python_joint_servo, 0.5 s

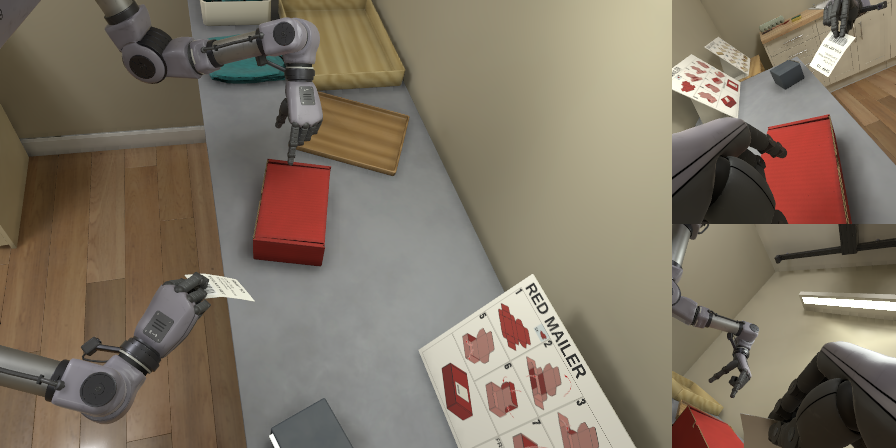R joints -7 43 84 143 -71 -102, 401 -279 188, 33 78 -53, 25 47 85, 0, tips 15 39 124, 21 49 125, 5 52 124, -12 43 56, -28 40 51. L joints 21 -5 94 33 -102 -46, 499 121 172, -18 -10 -98, -47 88 0, 71, tips 15 12 123, 26 -105 125, 5 -44 74, -11 -40 66, -27 -38 60. Torso joints 678. Base. Camera 587 -694 986, 4 60 -80, 99 10 12
right.servo_j([-0.123, 0.745, 1.467, 2.494, -1.240, -1.776])
right.gripper.move(0.000)
right.move_thumb(0.015, 0.039, 0.124)
right.move_index(0.021, 0.049, 0.125)
right.move_middle(0.005, 0.052, 0.124)
right.move_ring(-0.012, 0.043, 0.056)
right.move_little(-0.028, 0.040, 0.051)
left.servo_j([0.365, -0.096, 1.646, 0.576, -1.787, -0.796])
left.gripper.move(0.071)
left.move_thumb(0.015, 0.012, 0.123)
left.move_index(0.026, -0.105, 0.125)
left.move_middle(0.005, -0.044, 0.074)
left.move_ring(-0.011, -0.040, 0.066)
left.move_little(-0.027, -0.038, 0.060)
torso.move(0.678)
base.move(0.000, 0.000, 0.000)

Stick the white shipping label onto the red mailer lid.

right.servo_j([-0.120, 0.747, 1.464, 2.496, -1.242, -1.775])
right.move_thumb(0.019, 0.050, 0.120)
right.move_index(0.020, 0.044, 0.123)
right.move_middle(0.005, 0.047, 0.121)
left.servo_j([0.367, -0.099, 1.643, 0.574, -1.786, -0.797])
left.move_thumb(0.015, 0.012, 0.124)
left.move_index(0.026, -0.104, 0.125)
base.move(-0.019, 0.049, -0.008)
